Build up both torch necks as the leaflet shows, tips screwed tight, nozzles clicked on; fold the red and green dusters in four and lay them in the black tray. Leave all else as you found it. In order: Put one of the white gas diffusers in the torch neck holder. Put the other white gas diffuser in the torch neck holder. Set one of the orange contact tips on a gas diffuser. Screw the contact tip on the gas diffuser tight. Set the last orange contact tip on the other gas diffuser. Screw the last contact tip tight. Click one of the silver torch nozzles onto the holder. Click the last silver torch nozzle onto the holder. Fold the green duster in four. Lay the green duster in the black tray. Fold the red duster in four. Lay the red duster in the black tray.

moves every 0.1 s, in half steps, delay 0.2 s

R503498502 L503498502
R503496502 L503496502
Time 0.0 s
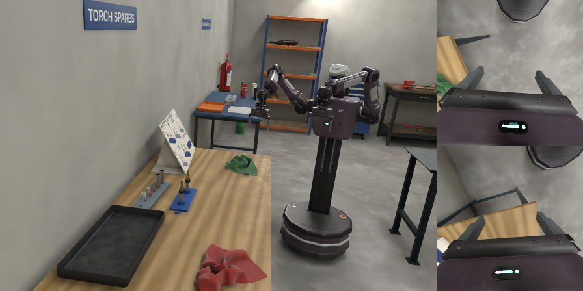C519 R578657810500600500594500467110e608573879 L662640764500600500594500467110e739559803

R502490501e498492495 L502490501e495494497
R502480501e498482495 L502482501e495484497
R502472501e497472496 L503472502e495474497
R503464502e497466496 L503464502e495466497
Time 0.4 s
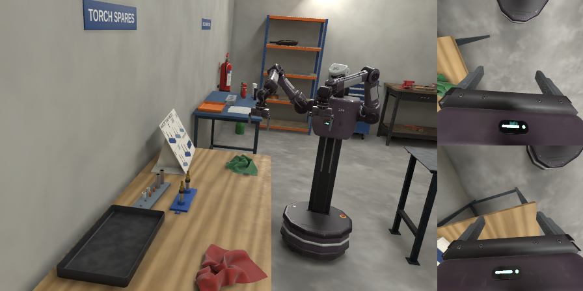C519 R578655810500600500594500467110e608572879 L662638764500600500594500467110e739558803

R503456502e497460496 L503456502e497462498
R503450502e500456496 L503452502e496460500
R502446501e503454495 L502446501e496460503
R502450501e501456494 L503452499e496462500
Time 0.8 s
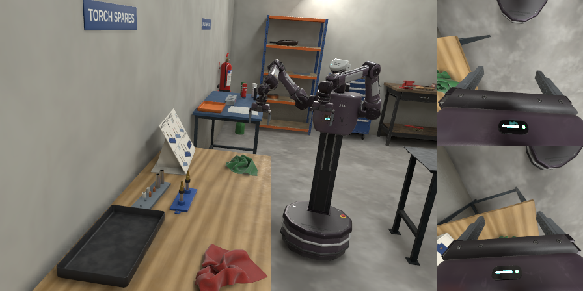C519 R578647810500600500594500467110e608565879 L662630764500600500594500467110e739551803

R503458502e498460495 L504460500e495462497
R503460502e497460496 L503460502e495462497
R503458502e497460496 L503458502e496462500
R503456502e498460495 L503456502e496462500
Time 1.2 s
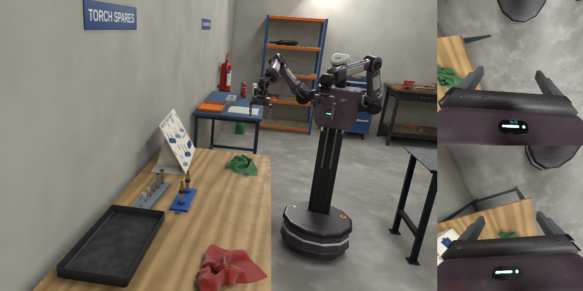C519 R578636810500600500594500467110e608553879 L662619764500600500594500467110e739539803

R503458502e498460495 L503458502e495462497
R502456501e498458495 L503458502e495462497
R502458501e498460495 L503460502e495462497
R503460502e497462496 L503462502e495462497
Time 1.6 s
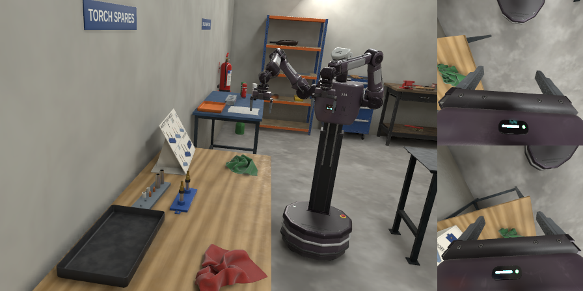C519 R578628810500600500594500467110e608546879 L662611764500600500594500467110e739532804

R503458502e497460496 L503458502e494462499
R503458502e498460495 L503458502e494462499
R503456502e498460495 L503456502e494462499
R503458502e498460495 L503460502e495462497
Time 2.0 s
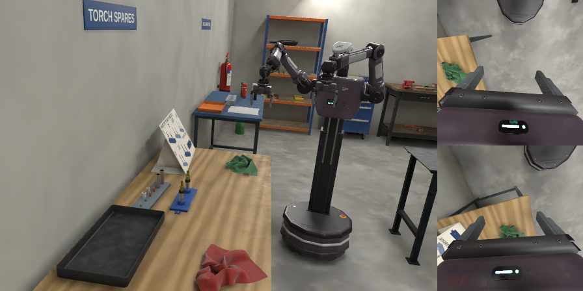C519 R578618810500600500594500467110e608535879 L662601764500600500594500467110e739521804

R502458501e498460495 L502458501e495462497
R503458502e498460495 L502458501e495462497
R503458502e498460495 L503458502e495462497
R503458502e498460495 L503460502e495462497
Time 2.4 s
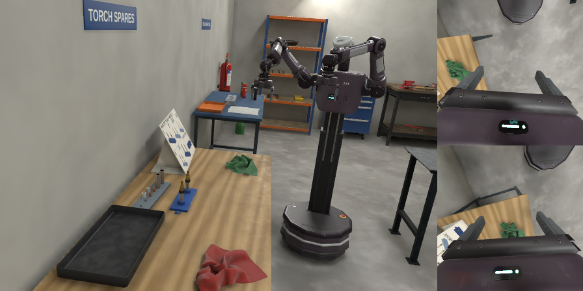C519 R578610810500600500594500467110e608528879 L662593764500600500594500467110e739514804

R503458502e498460495 L503458502e495462497
R503458502e498460495 L503458502e494462499
R503460502e496462495 L503460502e495462497
R503458502e497460494 L503460502e495462497
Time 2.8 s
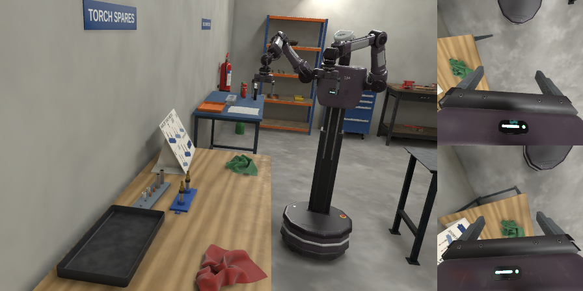C519 R578600810500600500594500467110e608517879 L662582764500600500594500467110e739503804

R502458501e498458495 L503458502e495462497
R502460501e497460494 L503462502e495462497
R503468502e493464496 L503470502e494464494
R503478502e494476494 L504480500e494476494
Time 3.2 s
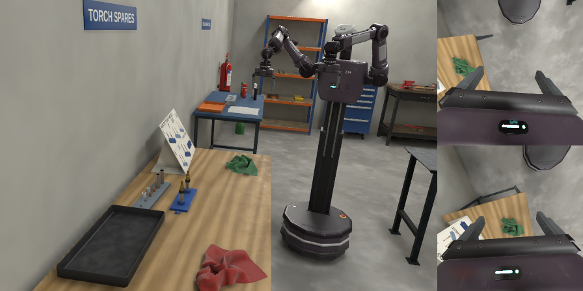C519 R578592810500600500594500467110e608510879 L662575764500600500594500467110e739496803

R503488502e496488495 L503488502e495490497
hold
hold
hold
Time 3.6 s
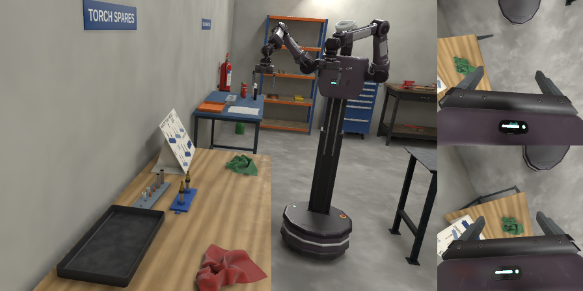C519 R578589810500600500594500467110e607504879 L662572764500600500594500467110e739490803

hold
E506502
E528510
E560521
E593533
E619542
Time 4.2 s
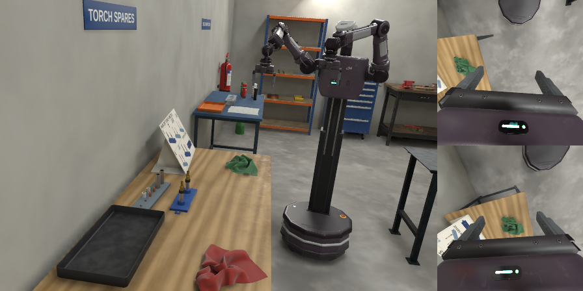C519 R578588810500600500594500467110e607504879 L662571764500600500594500467110e739490803

E631547
E628546
E609539
E577527
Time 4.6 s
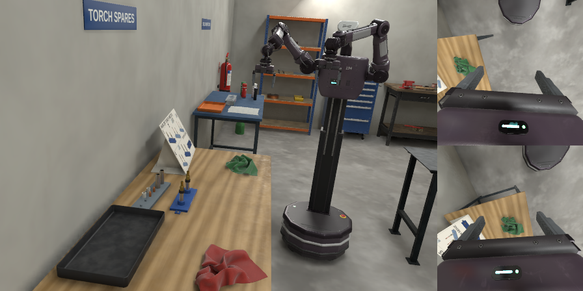C519 R578588810500600500594500467110e607504879 L662571764500600500594500467110e739490803

hold
hold
hold
hold
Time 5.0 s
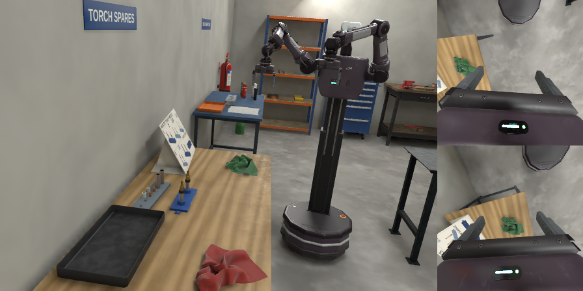C519 R578588810500600500594500467110e607504879 L662571764500600500594500467110e739490803

hold
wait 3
B502502497
B506504494
B509506491
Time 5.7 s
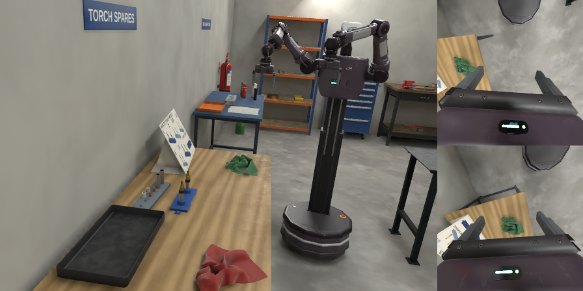C519 R578588810500600500594500467110e608504879 L662571764500600500594500467110e739490803

B512508488
B515510485
B518511482
B520513479
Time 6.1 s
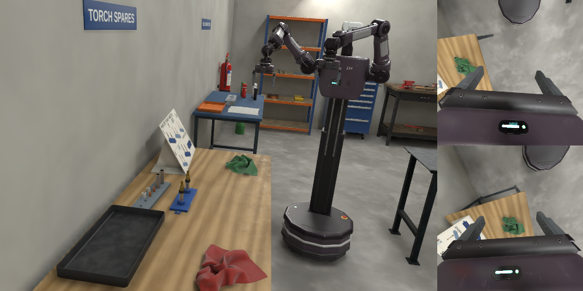C519 R578588809500600500593500464110e610504877 L660571761500600500593500464110e738490796

B523515476
B526517473
B529519470
B531521468
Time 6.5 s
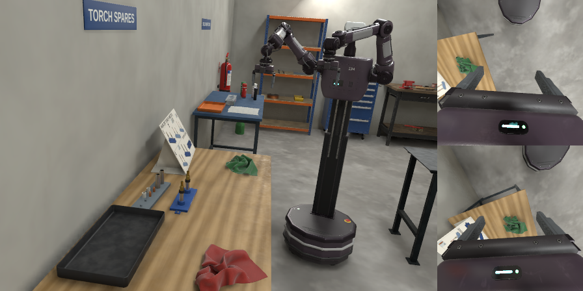C519 R577588808500600500591500459110e613504874 L657571755500600500591500459110e737490787

B534522466
B537523463
B539524460
B541526458
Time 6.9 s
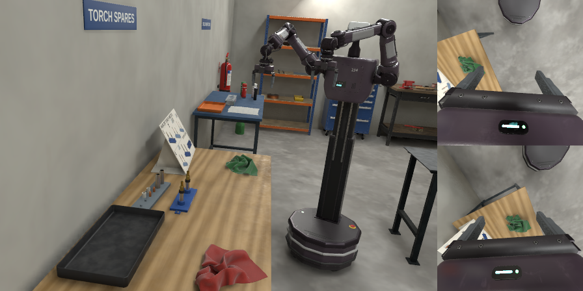C519 R576588806500600500587500450110e618504868 L651571745500600500587500450110e733490769

B543527456
B545528454
B547529452
B549531450
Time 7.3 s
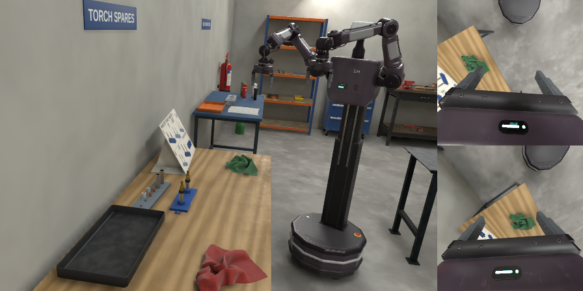C519 R574588804500600500579500439110e624504860 L640571734500600500579500439110e725490747

B551532449
B552532448
B553532446
B554533445
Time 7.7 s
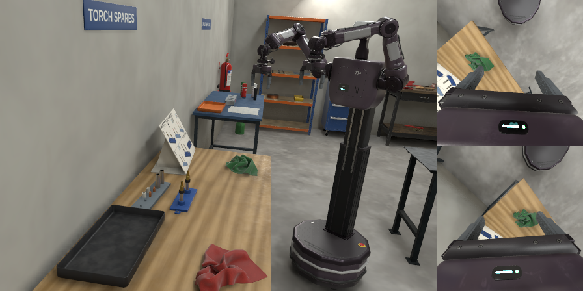C519 R572588801500600500568500426110e631504846 L625571721500600500568500426110e709490716

B555534444
B556534443
B557535443
B557535443
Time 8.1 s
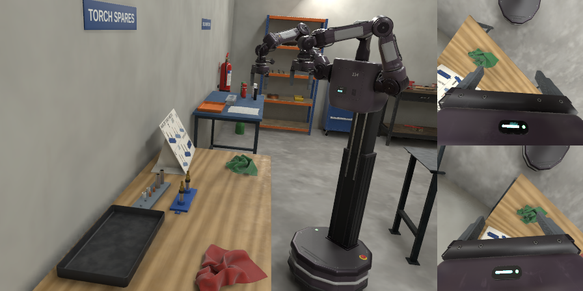C519 R569588799500600500554500416110e635504833 L607571711500600500554500416110e689490691

B557535442
B557535442
B557535442
B557534442
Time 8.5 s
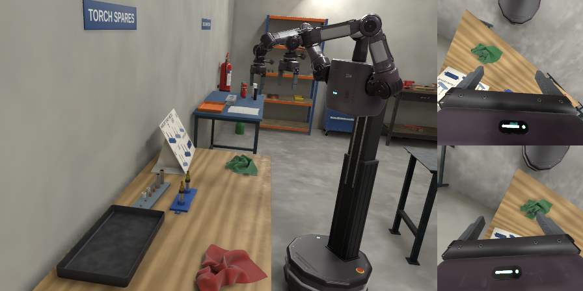C519 R566588796500600500540500409110e637504822 L590571704500600500540500409110e671490675

B557534443
B556534444
B555534444
B554533445
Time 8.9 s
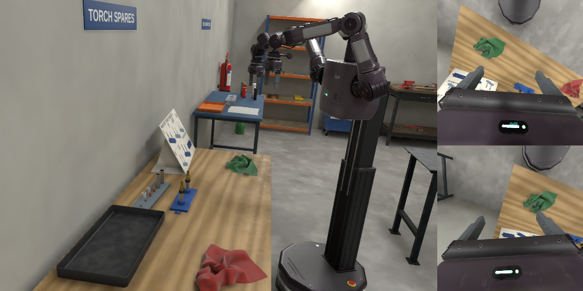C519 R562588795500600500524500403110e636504808 L570571700500600500524500403110e644490657

B553533446
B552533447
B550531449
B549530451
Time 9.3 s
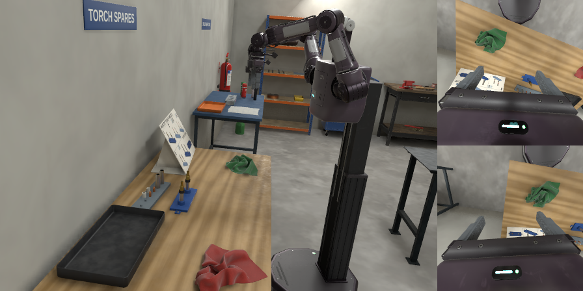C519 R558588795500600500505500400110e633504792 L547571700500600500505500400110e609490642

B547529452
B545528454
B543527456
B541526458
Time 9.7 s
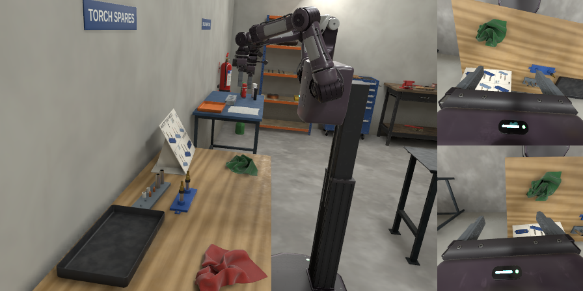C519 R555588795500600500491500400110e629504783 L532571702500600500491500400110e588490637

L502498496 B539525460
B537523463
B534522465
B531520468
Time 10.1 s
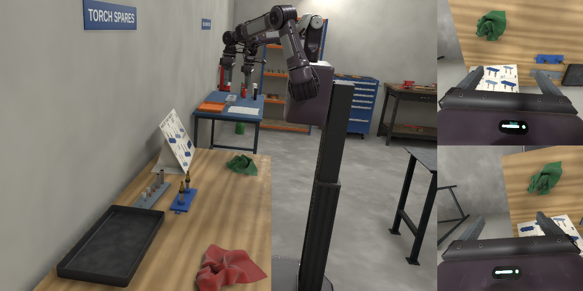C519 R552588795500600500478500402110e625504774 L517571706500600500478500402110e565490635

B529519470
B526517473
B523515476
B520513479
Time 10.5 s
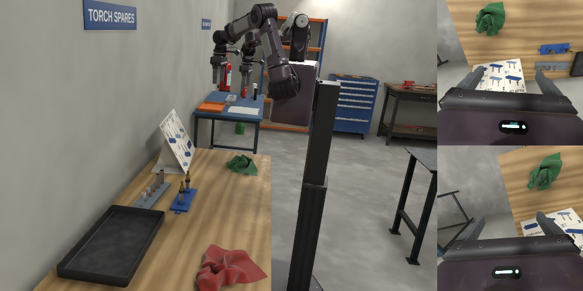C519 R550588796500600500469500405110e620504768 L506571711500600500469500405110e546490635

B517511482
B514510485
B512508488
B509506491
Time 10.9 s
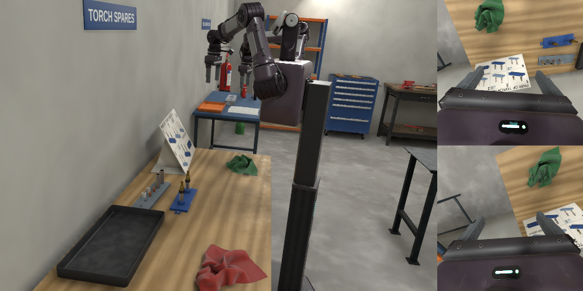C519 R549588796500600500462500407110e617504764 L499571715500600500462500407110e534490636

B505503495
B502502498
hold
hold
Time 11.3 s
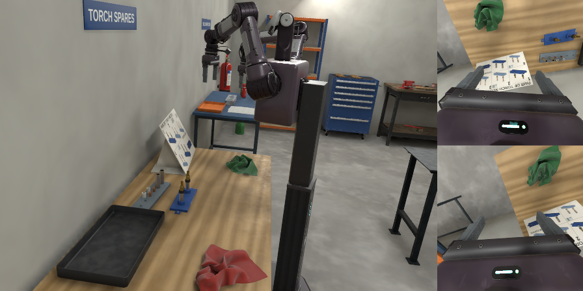C519 R548588797500600500460500408110e615504762 L495571716500600500460500408110e529490637

hold
hold
hold
hold
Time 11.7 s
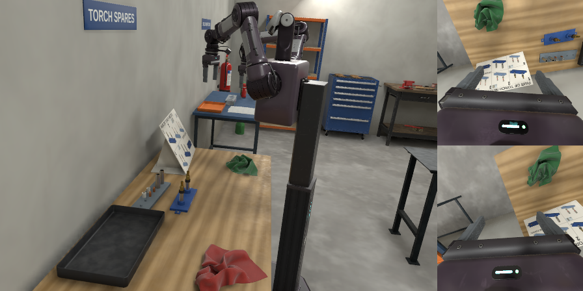C519 R548588797500600500460500408110e615504762 L496571716500600500460500408110e529490636

hold
hold
L497504486500490500500
L488512476500478500500
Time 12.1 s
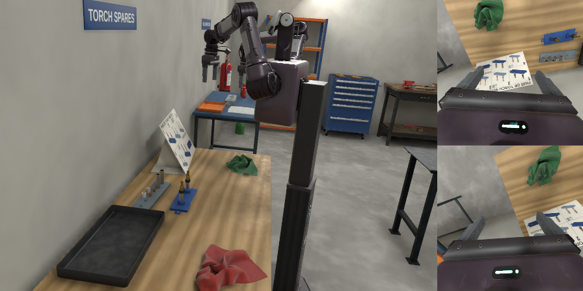C519 R548588797500600500460500408110e615504762 L496571716500600500460500408110e529490636

L479522462500462500500
L469530450500448500500
L466534444500442500500e456508471
L466534444500442500500e441516469
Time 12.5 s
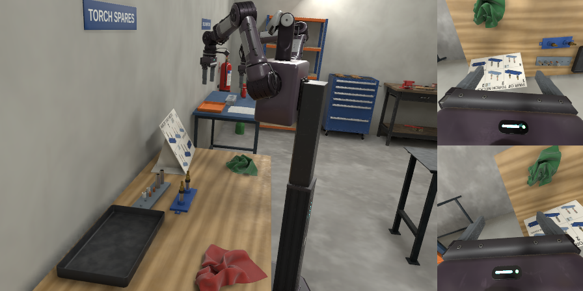C519 R548588797500600500460500408110e615504762 L493574712500600499475500403110e526490634

L469534446500442500500e437522468
L469534446500440502500e436526466
L466534444500440502500e445526466
L466534444500442500500
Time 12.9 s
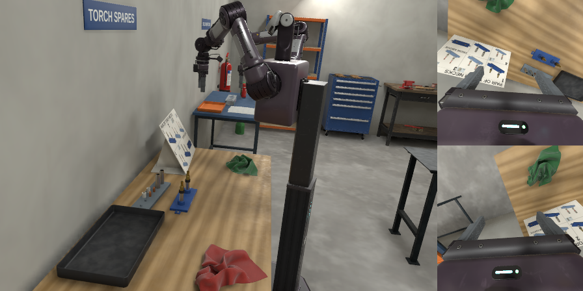C519 R548588796500600500460500408110e615504762 L484583699501600500526500403110e511494624

L468534444500442500500
L468534444500442500500
L468536444500442500500
L467536446500442500500e457536465
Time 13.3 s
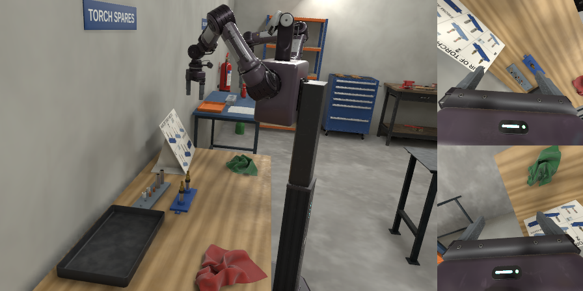C519 R548588797500600500460500408110e615504762 L476591688500600500566500424110e502499615

L467536446500440500500e457540465
L469538448500440500500e459544465
L469540448498442500500e461548464
L469542448498442500482
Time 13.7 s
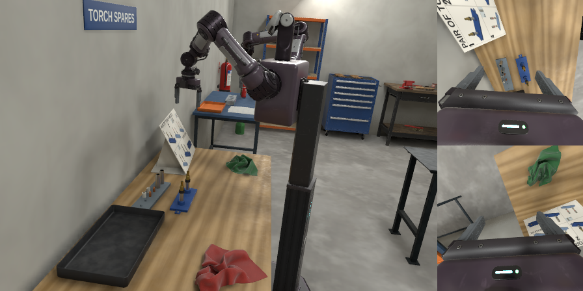C519 R548588797500600500460500408110e615504762 L470598678501600501590500456110e495505608

L469548446500442502500
L466556442500442502463
L465562440500442500500e470558462
L463566441500440500460
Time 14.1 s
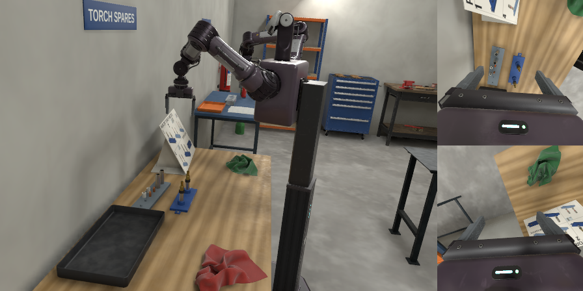C519 R548588797500600500460500408110e615504762 L462608667500600500600500500110e488514599

L464568443500442500467
L466568444500442500462
L469568446500442502500e485558471
L467568446500440502486e486570466
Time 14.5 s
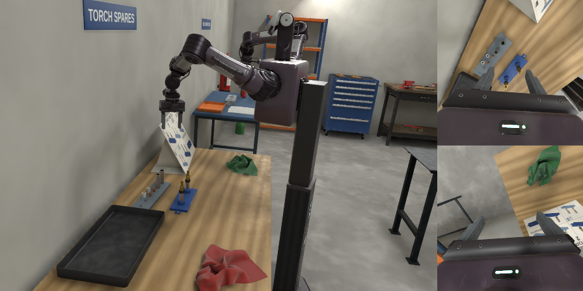C519 R548588796500600500460500408110e615504762 L454623654500600500590500544058e483526591

L466570444500440500500
L466570444500442500500
L467568446500442502500
L467568448500442502500e496556484
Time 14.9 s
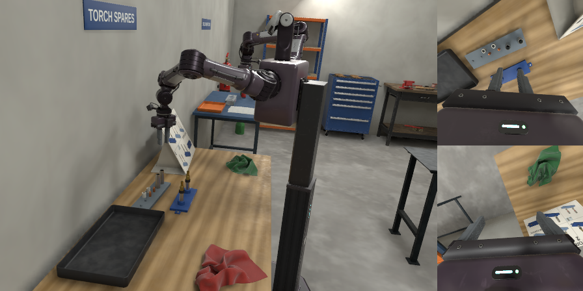C519 R548588796500600500460500408110e615504762 L446638643501600500561500579030e481539584

L469570448500442500500e496558491
L469570446500442500500
L467568448500442502500
L469570450500442502500
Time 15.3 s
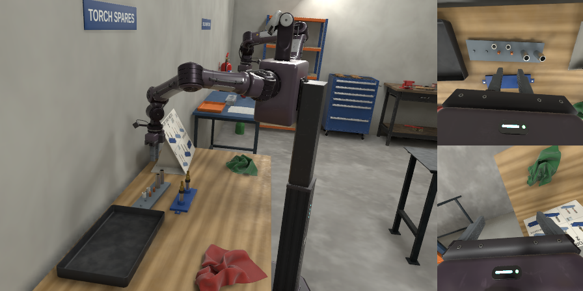C519 R548588796500600500460500408110e615504762 L438654631501600500520500598030e480550580

L476578460500454502500
L483582471500470502500
L492568483500484500500
L499546494
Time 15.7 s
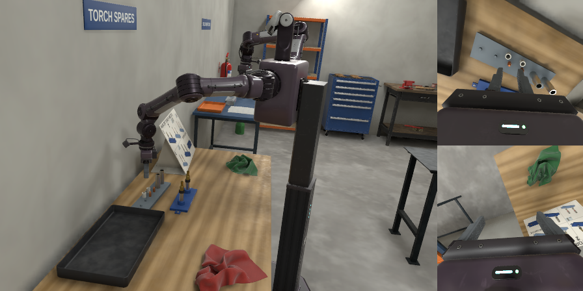C519 R548588796500600500460500408110e615504762 L431671621500600500479500598030e480560581

L502522500
hold
L502498500
hold
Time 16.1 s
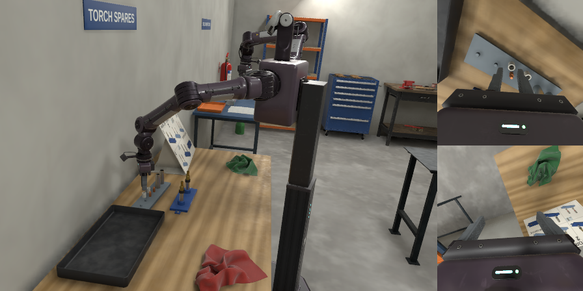C519 R548588796500600500460500408110e615504762 L430682619501600500472500596030e479567584

L502500500
L500510502
L500520502
L500528502
